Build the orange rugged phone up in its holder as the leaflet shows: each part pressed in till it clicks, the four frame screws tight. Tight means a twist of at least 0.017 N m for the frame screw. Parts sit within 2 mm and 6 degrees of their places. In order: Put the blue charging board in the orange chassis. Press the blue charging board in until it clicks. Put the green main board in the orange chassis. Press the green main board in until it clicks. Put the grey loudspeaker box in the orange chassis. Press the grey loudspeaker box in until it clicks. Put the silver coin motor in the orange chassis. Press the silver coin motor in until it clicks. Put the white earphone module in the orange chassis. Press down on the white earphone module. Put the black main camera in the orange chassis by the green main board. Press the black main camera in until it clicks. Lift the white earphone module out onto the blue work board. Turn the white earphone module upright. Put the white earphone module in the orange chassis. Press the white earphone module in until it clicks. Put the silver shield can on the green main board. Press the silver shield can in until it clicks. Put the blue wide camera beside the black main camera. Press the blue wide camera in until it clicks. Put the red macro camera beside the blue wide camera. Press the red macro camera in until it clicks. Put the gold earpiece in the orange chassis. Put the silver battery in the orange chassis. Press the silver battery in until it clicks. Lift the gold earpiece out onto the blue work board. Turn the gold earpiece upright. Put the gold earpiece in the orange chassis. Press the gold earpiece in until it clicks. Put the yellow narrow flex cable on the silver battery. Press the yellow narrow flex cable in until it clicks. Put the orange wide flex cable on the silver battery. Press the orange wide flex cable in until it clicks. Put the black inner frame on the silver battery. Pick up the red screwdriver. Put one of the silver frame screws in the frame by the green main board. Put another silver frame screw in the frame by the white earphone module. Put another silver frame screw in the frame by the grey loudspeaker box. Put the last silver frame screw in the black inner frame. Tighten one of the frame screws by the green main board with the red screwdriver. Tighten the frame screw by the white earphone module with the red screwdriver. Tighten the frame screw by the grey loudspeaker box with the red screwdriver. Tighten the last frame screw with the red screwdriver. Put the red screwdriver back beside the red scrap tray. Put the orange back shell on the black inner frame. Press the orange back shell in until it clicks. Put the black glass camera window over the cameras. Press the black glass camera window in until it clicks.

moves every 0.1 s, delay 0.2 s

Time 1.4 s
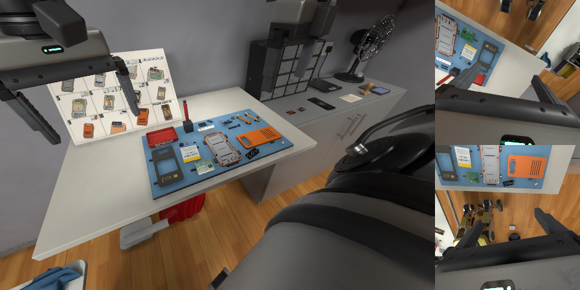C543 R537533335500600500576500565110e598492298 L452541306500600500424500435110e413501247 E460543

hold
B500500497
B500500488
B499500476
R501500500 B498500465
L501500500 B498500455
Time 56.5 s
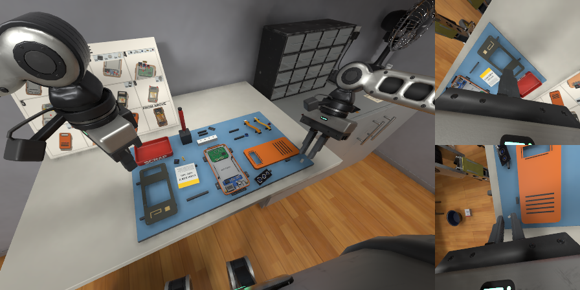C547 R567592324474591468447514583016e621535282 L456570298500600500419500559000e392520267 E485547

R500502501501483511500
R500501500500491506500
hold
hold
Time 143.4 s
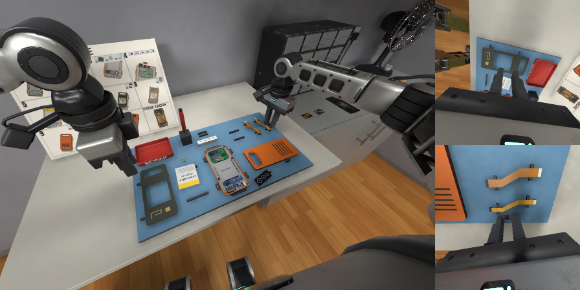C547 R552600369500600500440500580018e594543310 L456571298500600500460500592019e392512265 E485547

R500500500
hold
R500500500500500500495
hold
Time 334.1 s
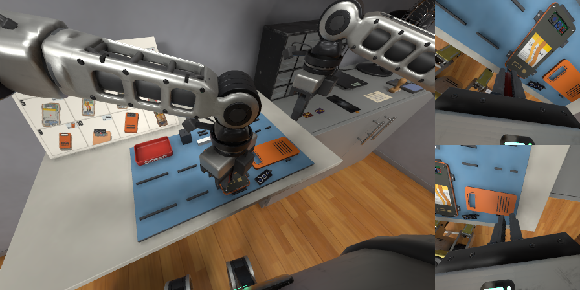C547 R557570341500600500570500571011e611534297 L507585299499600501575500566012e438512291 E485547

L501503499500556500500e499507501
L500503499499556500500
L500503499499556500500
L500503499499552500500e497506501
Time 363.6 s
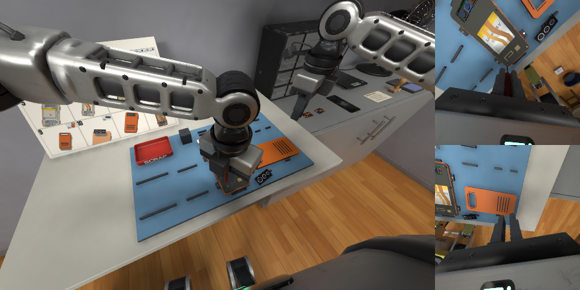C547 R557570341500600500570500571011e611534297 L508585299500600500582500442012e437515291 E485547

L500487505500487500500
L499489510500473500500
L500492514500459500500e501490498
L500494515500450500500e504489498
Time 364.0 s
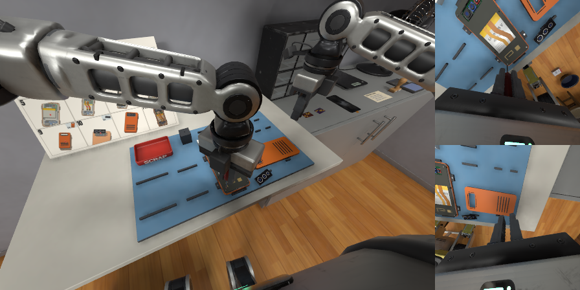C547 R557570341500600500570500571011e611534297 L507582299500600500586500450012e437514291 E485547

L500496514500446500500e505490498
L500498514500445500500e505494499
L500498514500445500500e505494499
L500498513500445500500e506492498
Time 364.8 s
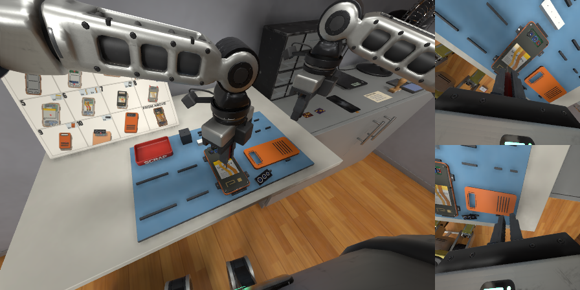C547 R557570341500600500570500571011e611534297 L507579311500600500552500585012e441507289 E485547

L500500514501445500500e508494498
L500500513500445500500e509494498
L500500513500445500500e509494498
L500500513500445500500e510494498
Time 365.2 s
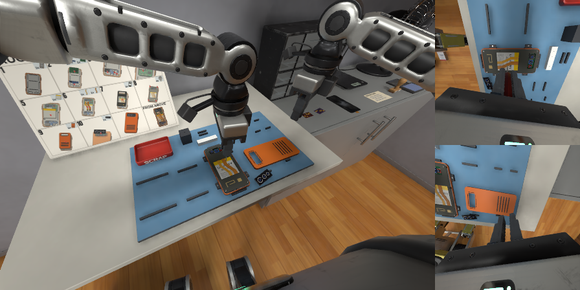C547 R557570341500600500570500571011e611534297 L507578317500600500472500596012e444504288 E485547

L500501512500445500500e510495498
L500500513500445500500e510496498
L501501513500445500500
L500501514501445500500e507503501
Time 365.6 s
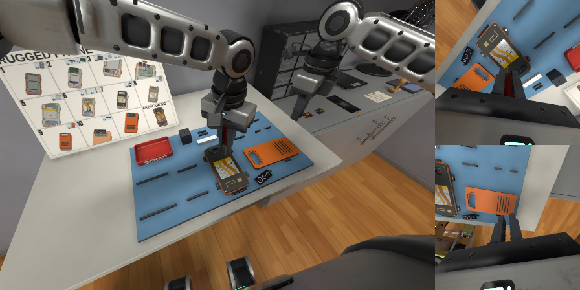C547 R557570341500600500570500571011e611534297 L507579323500600500410500543012e449501288 E485547

L500501513501446500500e503508503
L499502513500445499500e504508504
L500502514500445499500e504510504
L500503514500445500500e505511504
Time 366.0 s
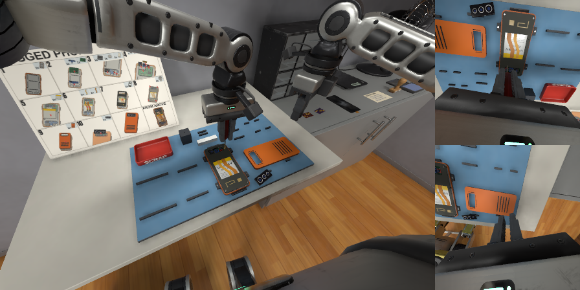C547 R557570341500600500570500571011e611534297 L507579329500600500408500462012e452503288 E485547

L500504514500446500500e506512504
L500504514501449500500
L500505512500459500500
L500506511500470500500e504513503
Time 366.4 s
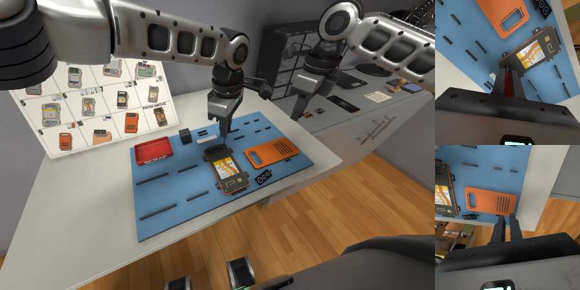C547 R557570341500600500570500571011e611534297 L507580335500600500466500406012e454507290 E485547

L500504507500484500500
L500502502500495500500
hold
hold
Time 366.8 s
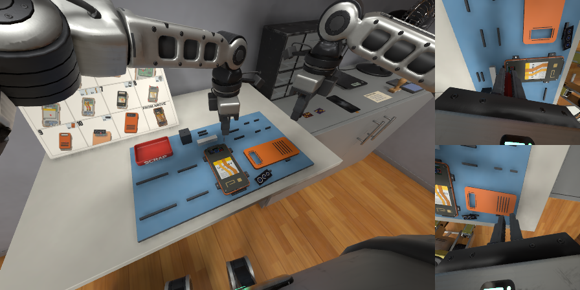C547 R557570341500600500570500571011e611534297 L507582339500600500512500401012e456512291 E485547

L500503500500487500500
L500507500500476500500
L500508500500482500500
L500506500500497500500
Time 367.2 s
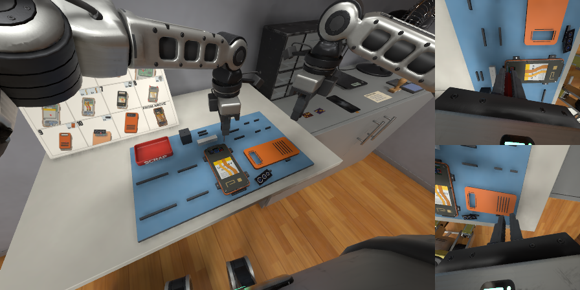C547 R557570341500600500570500571011e611534297 L507583339500600500520500402012e456512291 E485547

L500503500500522500500
L499503500500544500500e498505502
L499503500500554501500
L499503500500556501500
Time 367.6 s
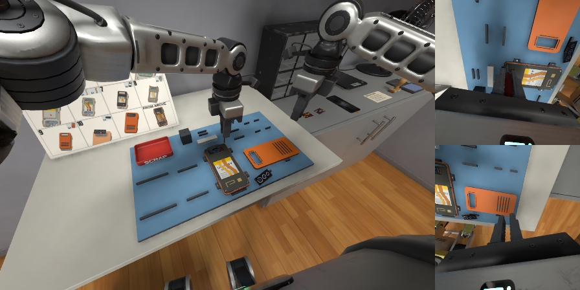C547 R557570341500600500570500571011e611534297 L508585339501600500522500403012e456513291 E485547

L499503501500556500500
L499503501500556500500e497505501
L499503501500555500500
L499503501501555500500
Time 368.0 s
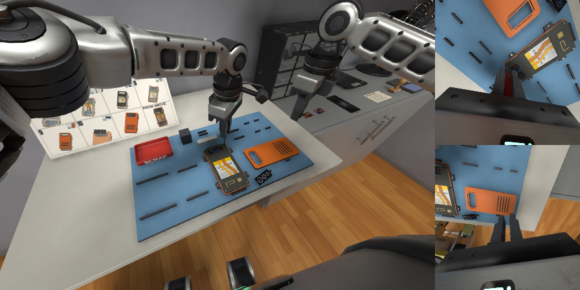C547 R557570341500600500570500571011e611534297 L508585339500600500444500417012e455516292 E485547

L499503501501556500500e496505501
L500503501500556500500
L500503502500556500500
L500502501500556500500e499503500
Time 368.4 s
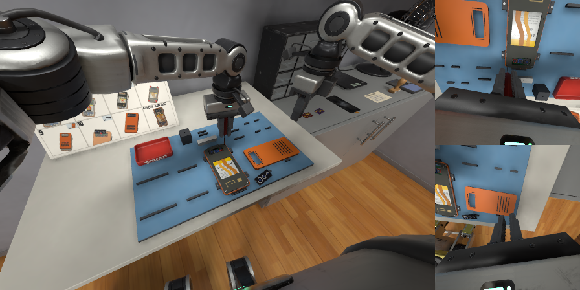C547 R557570341500600500570500571011e611534297 L507585339500600500401500486012e454518292 E485547

L500502501501555500500
L501502501501555500500
L501502501500556500500
L501502501500556499500e499504501
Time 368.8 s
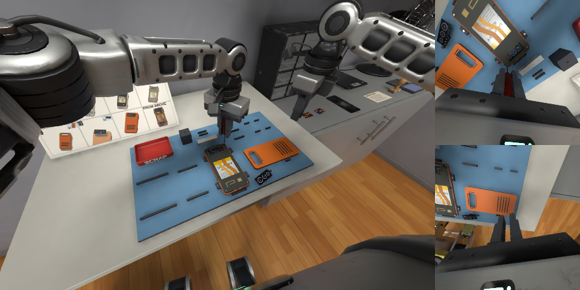C547 R557570341500600500570500571011e611534297 L507585339500600500423500564012e453520293 E485547

L501502501500556499500
L501502501500556499500
L501502500500556499500e498504501
L501502500500556499500
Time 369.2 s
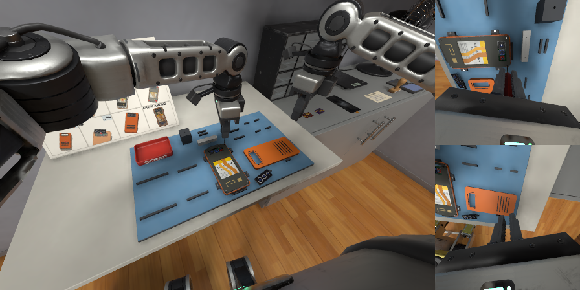C547 R557570341500600500570500571011e611534297 L507585339499600500496500600012e453522293 E485547

L501502500500556500500
L501502500500555500500e499502500
L501502499500555499500
L500502499499556499500
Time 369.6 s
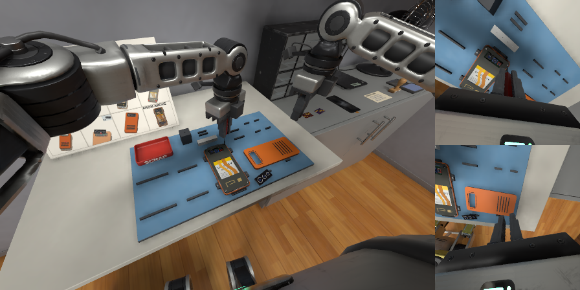C547 R557570341500600500570500571011e611534297 L507585339499600500571500570012e453524293 E485547

L500502499499556500500e501503501
L500502499500552500500
L500502499500533500500
hold
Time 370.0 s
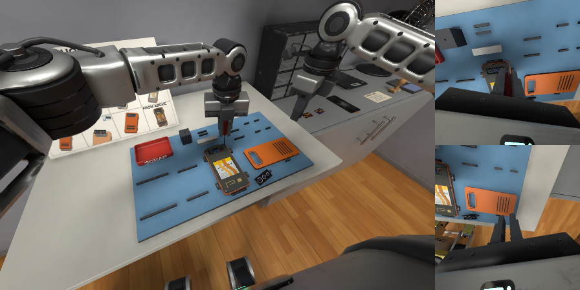C547 R557570341500600500570500571011e611534297 L507585340500600500600500495012e452525293 E485547

hold
hold
L500499499
L500496499499497501500
L500496500499477500500
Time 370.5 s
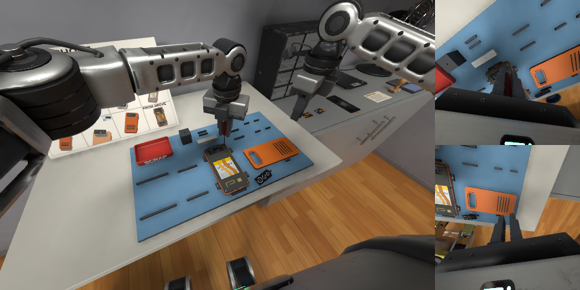C547 R557570341500600500570500571011e611534297 L507585340501600501594500467012e451525293 E485547

L500498500500455500500e501494499
L499499500500445500500
L500499500500444500500
L500500500500444500500e502497500
